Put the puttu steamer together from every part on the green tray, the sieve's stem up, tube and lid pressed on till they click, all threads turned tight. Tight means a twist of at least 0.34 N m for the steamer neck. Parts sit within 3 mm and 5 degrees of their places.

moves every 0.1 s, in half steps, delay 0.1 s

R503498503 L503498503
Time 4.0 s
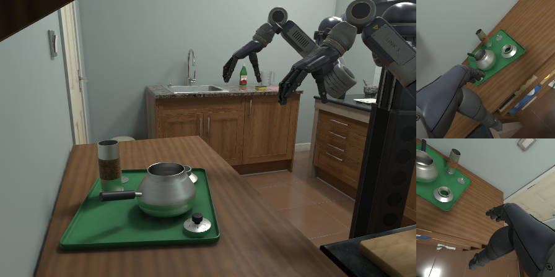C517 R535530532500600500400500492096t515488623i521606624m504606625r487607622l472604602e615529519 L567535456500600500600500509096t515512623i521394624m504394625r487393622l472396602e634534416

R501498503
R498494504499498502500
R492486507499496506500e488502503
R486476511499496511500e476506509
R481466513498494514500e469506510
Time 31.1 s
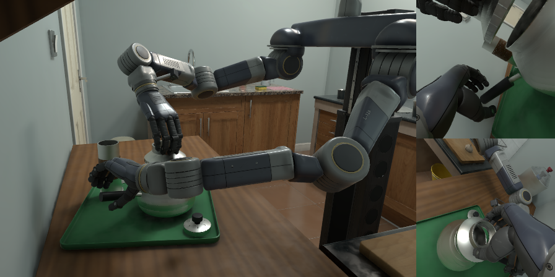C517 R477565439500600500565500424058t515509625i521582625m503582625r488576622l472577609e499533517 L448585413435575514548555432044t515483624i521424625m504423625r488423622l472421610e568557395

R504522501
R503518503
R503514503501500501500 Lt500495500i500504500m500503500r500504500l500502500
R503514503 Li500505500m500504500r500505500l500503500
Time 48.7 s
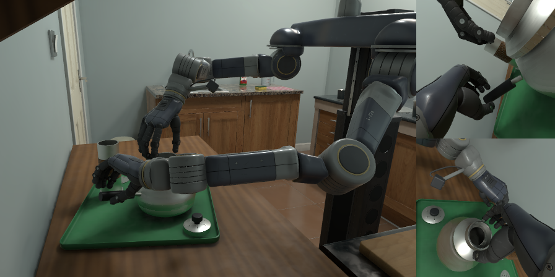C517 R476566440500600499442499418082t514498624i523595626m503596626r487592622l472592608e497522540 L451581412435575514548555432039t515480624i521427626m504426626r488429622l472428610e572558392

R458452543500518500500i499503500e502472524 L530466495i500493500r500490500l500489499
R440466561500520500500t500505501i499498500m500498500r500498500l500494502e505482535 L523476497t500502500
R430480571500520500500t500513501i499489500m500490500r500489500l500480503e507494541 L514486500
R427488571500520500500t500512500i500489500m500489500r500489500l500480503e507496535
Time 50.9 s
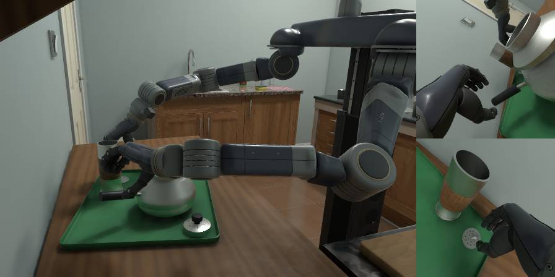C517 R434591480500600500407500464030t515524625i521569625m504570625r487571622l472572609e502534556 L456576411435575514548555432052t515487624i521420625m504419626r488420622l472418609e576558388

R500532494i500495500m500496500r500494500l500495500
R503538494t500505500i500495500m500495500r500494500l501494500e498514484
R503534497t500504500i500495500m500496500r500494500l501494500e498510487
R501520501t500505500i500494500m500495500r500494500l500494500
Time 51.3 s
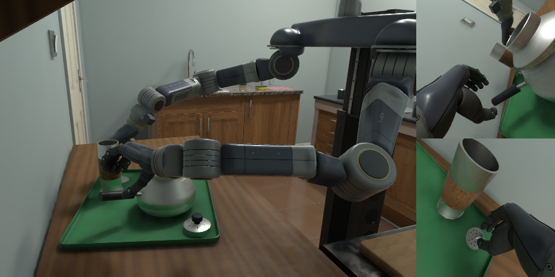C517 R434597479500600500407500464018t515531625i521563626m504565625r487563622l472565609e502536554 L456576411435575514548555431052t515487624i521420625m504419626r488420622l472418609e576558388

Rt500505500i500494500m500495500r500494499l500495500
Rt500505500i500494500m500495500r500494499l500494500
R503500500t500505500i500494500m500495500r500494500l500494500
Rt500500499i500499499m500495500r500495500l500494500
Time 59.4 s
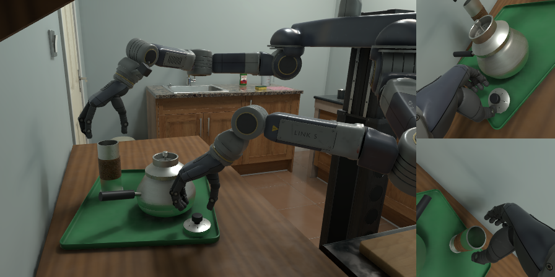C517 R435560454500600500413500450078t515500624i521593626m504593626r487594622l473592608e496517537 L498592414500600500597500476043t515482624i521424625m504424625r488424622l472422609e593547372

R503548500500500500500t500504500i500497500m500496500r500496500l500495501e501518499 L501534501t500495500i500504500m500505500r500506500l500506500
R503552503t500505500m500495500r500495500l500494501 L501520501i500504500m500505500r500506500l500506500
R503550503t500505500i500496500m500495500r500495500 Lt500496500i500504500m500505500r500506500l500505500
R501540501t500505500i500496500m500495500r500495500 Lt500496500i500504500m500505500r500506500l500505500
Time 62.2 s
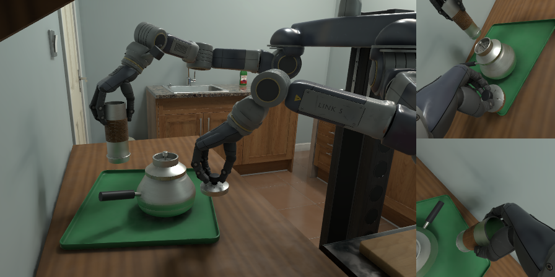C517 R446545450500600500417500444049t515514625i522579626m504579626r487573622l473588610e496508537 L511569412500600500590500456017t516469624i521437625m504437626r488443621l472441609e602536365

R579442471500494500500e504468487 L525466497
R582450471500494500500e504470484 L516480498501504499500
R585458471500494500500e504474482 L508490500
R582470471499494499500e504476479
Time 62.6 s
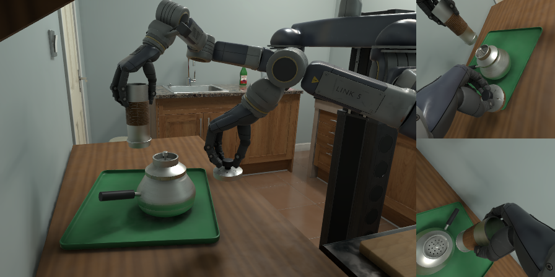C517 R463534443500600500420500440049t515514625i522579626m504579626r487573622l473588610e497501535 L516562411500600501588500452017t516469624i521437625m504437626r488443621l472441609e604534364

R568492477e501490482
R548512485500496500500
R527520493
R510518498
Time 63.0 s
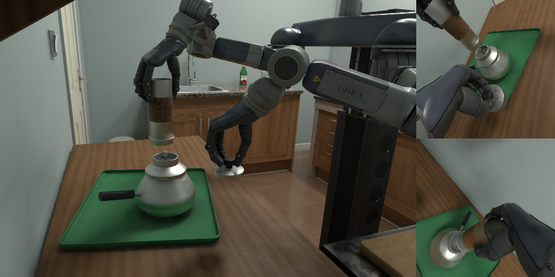C517 R477533439500600500422500438049t515514625i522579626m504579626r487573622l473588610e497501533 L516562411500600501588500452017t516469624i521437625m504437626r488443621l472441609e604534364

R503510503
hold
Lt501477492m500511495
R501496501
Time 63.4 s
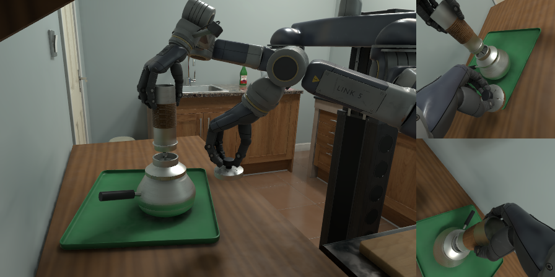C517 R477536438500600500422500438049t515514625i522579626m504579626r487573622l473588610e497502533 L516562411500600501588500452017t516469624i521437625m504437626r488443621l472441609e604534364

R501498501
R503508503
R503518503501500501500
R503520503
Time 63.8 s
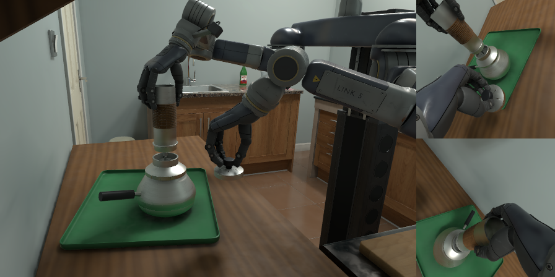C517 R477537438500600500422500438049t515514625i522579626m504579626r487573622l473588610e497503533 L516562411500600501588500452017t516469624i520437625m503438625r488443621l472441609e604534364

R503518503
R503516503
R503514503
R501514501
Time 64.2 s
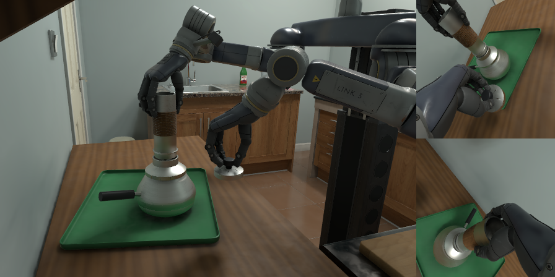C517 R477541439499600501422500438049t515514625i522579626m504579626r487573622l473588610e497504533 L516562411500600501588500452017t516469624i520437625m503438625r488443621l472441609e604534364

R501514501e500502500
R503518503 Lt500477492
R503522503
R501530504
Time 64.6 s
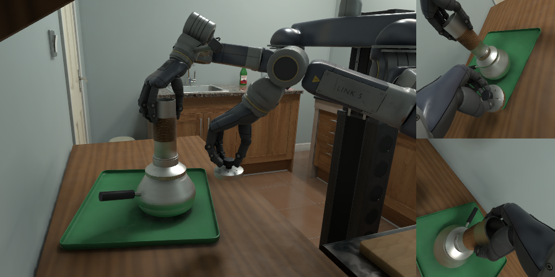C517 R477545438499600500422499438049t515514624i522579626m504579626r487573622l473588610e497506534 L516562411500600501588500452017t515469624i520437625m503438625r488443621l472441609e604534364

R500542503t503526494i499485497
R500552503
R499550504t501526495i499486498m500490498
R500546506
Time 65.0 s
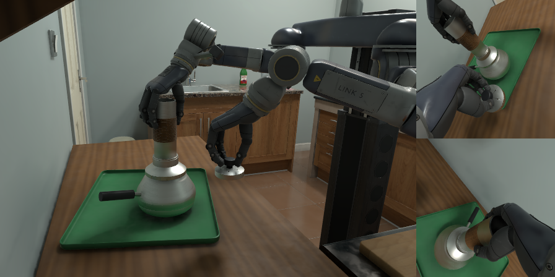C517 R477550438499600499422499437048t517515624i521578625m504578625r487573622l473588610e496509534 L516562411500600501588500452017t515469624i520437625m503438625r488443621l472441609e604534364

R500546508
R499546507 Lt500477492i500513496m502512495
Rr500496499
R497542509
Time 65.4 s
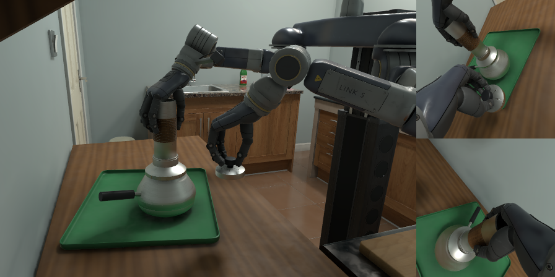C517 R478551438498600499422497437048t517515624i521578625m503579625r487573622l473588610e496510534 L517562411500600501588500452017t515469624i521437625m504438625r488443621l472441609e604534364

hold
R497540509
R497528509e500502503
R497516509
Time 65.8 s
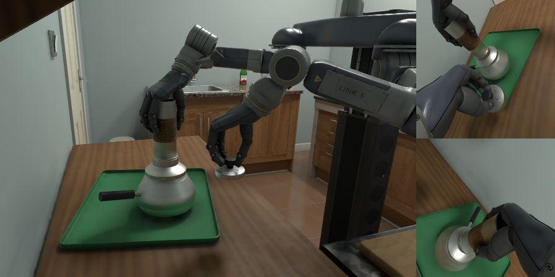C517 R478551438498600499422497437048t517515624i521578625m503579625r487572621l473588610e496509534 L517562411500600501588500452017t515470624i521438625m504438626r488443621l472441609e604534364

R497506509
R497498509t500519497i499490499m501493499r500498500
R500496508t500506500i500496500m500497500r500499500
R501496507t500499500i500501500m500501500r500501500
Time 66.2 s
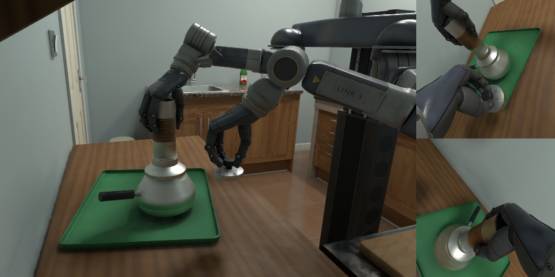C517 R477550438499600500422499437049t517515624i521579625m503580626r487572622l473588610e496509534 L516562411500600501588500452017t515470624i521438625m504438626r488443621l472441609e604534364

R503494506t500498500i500502500m500502500r500502500l500502499
R501490504500500500500t500497500i500503500m500503500r500503500l500504499 L503494503
R501480504499500501500t500496500i500503500m500503500r500504500l500505498 L500480503t502476492i499512496m500512494
R501468504496500504500t498488500i500512500m500510500r500518500l500509497 L497462506499498501500
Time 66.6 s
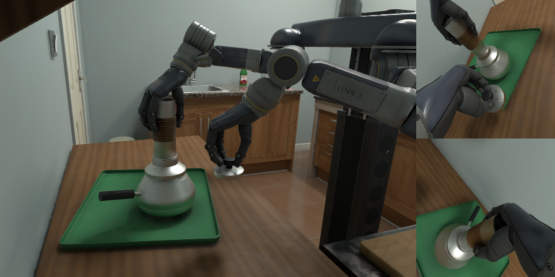C517 R477549439499600500422499437055t517512624i522582626m503583626r487575622l473589609e496508534 L516561411500600501588500452017t515470624i521438625m504438626r488443621l472441609e604533364

R503446503493500510500t498481500i499519500m501518500r501518501l500511495e504472507 L492436511499496501500
R503428506492500511500t498482499i499515500m501517499r501517500 L482416519499496501500
R503428517490500510500i500509499r500514499l499508496 L468408527499494501500e445432505
R499442533490500510500l499507497 L456408536499494501500e434426513
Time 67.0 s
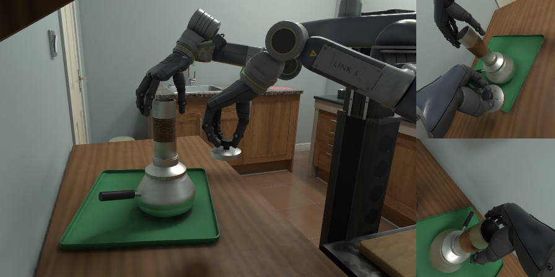C517 R477536439492600495422490438094t515492624i521601626m504601625r488596622l473597606e498502538 L513546414499600500589501454017t515470625i521438625m504438625r488443621l472441609e596522364

R492460559489500514500t500499500l499507497 L445414544497494503500e425428525
R488478584489500514500r500502500l499503499 L438424551497494503500
R487494599486500514500 L433432557499494501500
R487504602486500514500e535540616 L430436557499494501500
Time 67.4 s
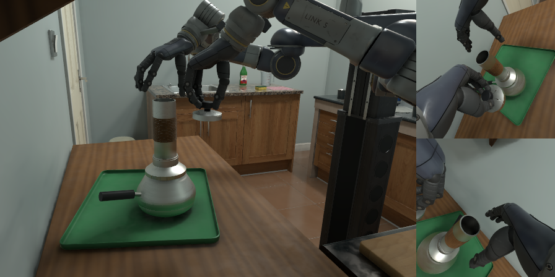C517 R475529450483598488424479439096t515490624i521603625m504603625r487603622l472603603e500502550 L502530422498600498591501458017t515470625i521438625m504438625r488443621l472441609e583510369

R488510601487500516500e546546613 L427444557497494503500
R488512598487500516500e558554607 L426454556497494503500
R488516598487500516500e569560601 L435478549499494504500
R487516596489500514500 L449500537
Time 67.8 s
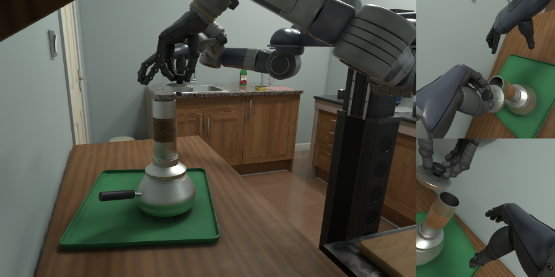C517 R471530472472593477427464442096t515490624i521603625m504603625r487604622l472602603e510512575 L485518434498600497593501462017t515470625i521438625m504438625r488443621l472441609e566499382

R489512582490500513500 L472514520500496503500
R492510565493500510500 L492520506
R498506542496500507500 L503514497
R500502523496500504500
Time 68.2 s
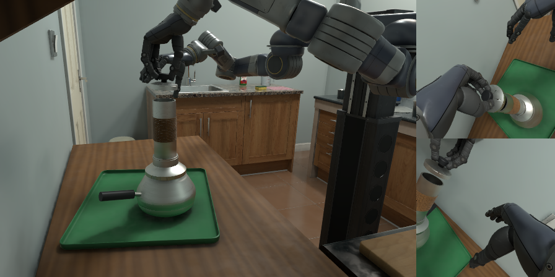C517 R468533492462587470432452445096t515490624i521603625m504603625r487604622l472602603e529527593 L477520440496600497594502465017t515470625i521438625m504438625r488443621l472441609e561500387

R500502508
hold
hold
R503498500
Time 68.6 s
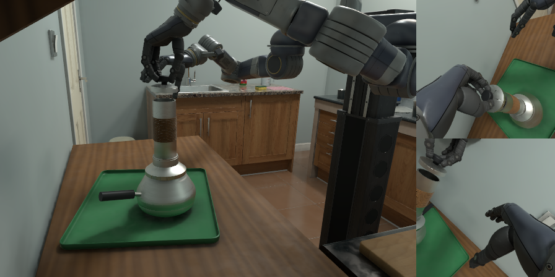C517 R467534493461587469432450446096t515490624i521603625m504603625r487604622l472602603e530528594 L477521440496600497594502465017t515470625i521438625m504438625r488443621l472441609e561500387

hold
hold
R504498499e497490497
L504498496
hold
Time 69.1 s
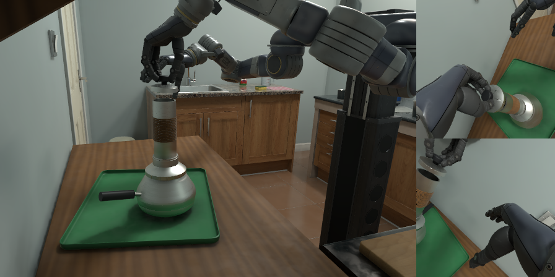C517 R467534493461587469432450446096t515490624i521603625m504603625r487604622l472602603e531527594 L477521440496600497594502465017t515470625i521438625m504438625r488443621l472441609e561500387

R504500499
hold
hold
L501510499500500497500
L500520500503500494500
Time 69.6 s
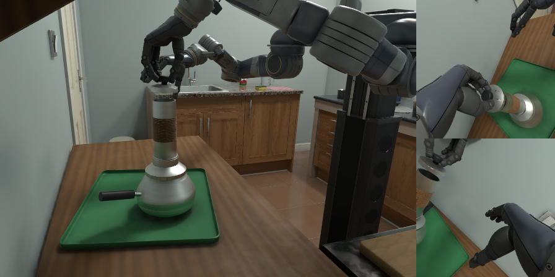C517 R468534493461587469432450446096t515490624i521603625m504603625r487604622l472602603e531527594 L478521439496600497594502465017t515470625i521438625m504438625r488443621l472441609e561500387

L500520500503500494500
L501518499503500497500
L503516497
L504516499
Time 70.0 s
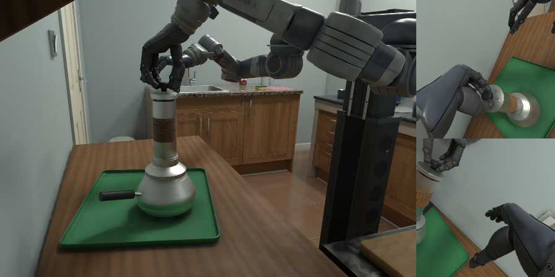C517 R467534493461587469432450446096t515490624i521603625m504603625r487604622l472602603e531527594 L477526440500600499594500465017t515470625i521438625m504438625r488443621l472441609e560503387

L504516499e503502497
L504518499
L503520500
L501532499
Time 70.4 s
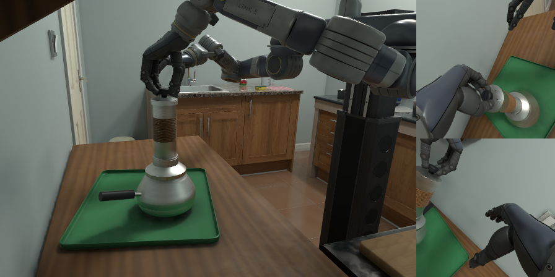C517 R468534493461587469432450446096t515490624i521603625m504603625r487604622l472602603e531527594 L477528439499600499594500465017t515470625i521438625m504438625r488443621l472441609e561503386

R500500497 L501540499
L503546497t503474490m501508498
L503546497
hold
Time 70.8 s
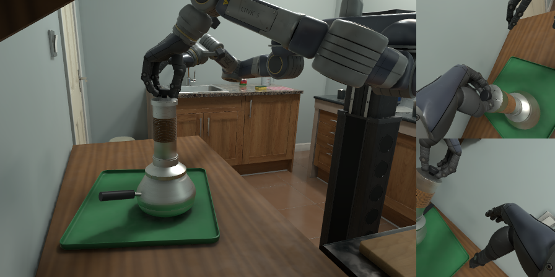C517 R468533493461586469432450446096t515490624i521603625m504603625r487604622l472602603e530527594 L477530440497600499594502465017t515469624i521438625m503437625r488443621l472441609e561505386

hold
L500530497
L500518497
L500508497
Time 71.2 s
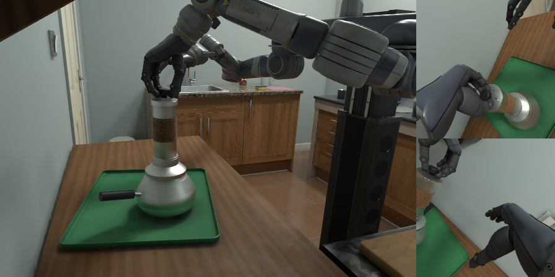C517 R468534493461586469432450446096t515490624i521603625m504603625r487604622l472602603e530527594 L477530440498600499594501465017t515469624i521437625m504436625r488443621l472441609e561505386

L501500499t502481494i499509497m501507498
L503496500t500493498i500503499m500503499
L503496500t500501500i500499500m500499500r500499500l500499500
L503494500t500502500i500498500m500498500r500497500l500497500
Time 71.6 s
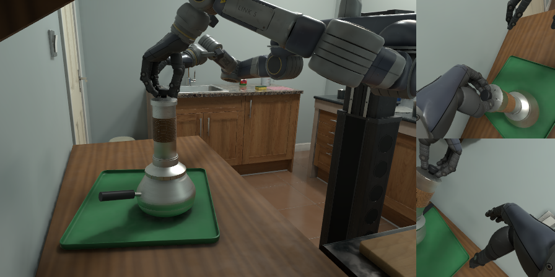C517 R467534493461587469432450446096t515490624i521603625m504603625r487604622l472602603e530527594 L477529439500600499594500465019t515470624i521437625m504436626r488443621l472441609e560504386

L504490499t500502500i500497500m500497500r500496500l500496500
L504480499501500504500t500503500i500496500m500496500r500495500l500495500
L507468499503500506500t500504500i500496500r500492500l500492500e508486494
L517456494504500510500t500511500i500489500m500489499r500484500l500484500e517484486
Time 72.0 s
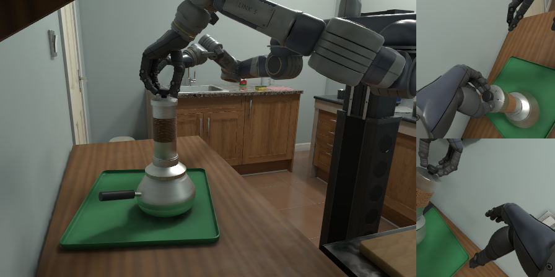C517 R467534493461587469432450446096t515490624i521603625m504603625r487604622l472602603e530527594 L477526439498600499594502465026t515474624i521433625m504432626r488438621l472436609e561503386

L534452488506500514500t500518500i500481500m500482499r500479501l500478500e531492471
L562466477507500518500t500523500i500476500m500478500r500475501l500479499e557508447
L586482467509500520500t500526499i499478500m500475500r500478500l501481496
L597496461510500521500t500521499i500481499m500479500r500481499l501486495
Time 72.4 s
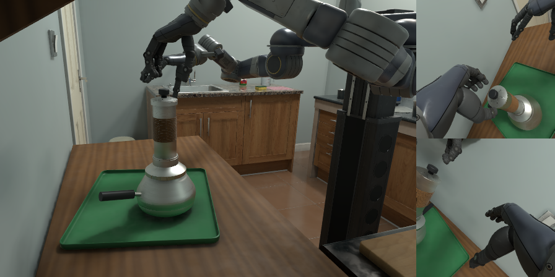C517 R467534493461587469432450446096t515490624i521603625m504603625r487604622l472602603e530527594 L486518436486599504593514465070t515495625i521409626m503411626r487411622l472410609e574504375

L599504462510502521500l500489495
L587508468507502518500t500505499r500492500l499493496
L570506474506500514500e580548467
L548504483506500508500e555532484
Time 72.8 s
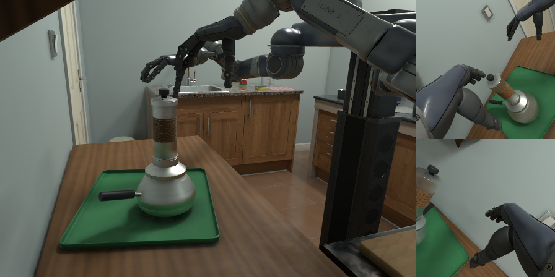C517 R468534493461587469432450446096t515490624i521603625m504603625r487604622l472602603e530527594 L505518429471595510589531466096t515512623i521395625m503394625r487395622l472397603e594515365

L530504490504500504500r500499500e534520491
Ll500500501e516508496
hold
hold
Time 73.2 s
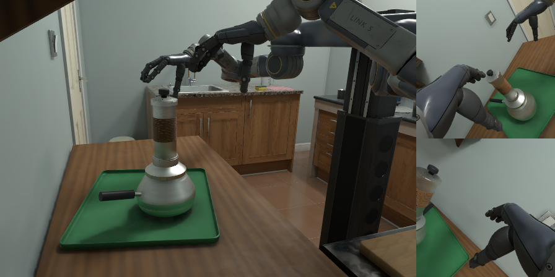C517 R467534493461587469432450446096t515490624i521603625m504603625r487604622l472602603e530527594 L510519427468594512588535467096t515512623i521395625m503394625r487393622l472395602e598518363

Ll500499500
L504498501
hold
hold
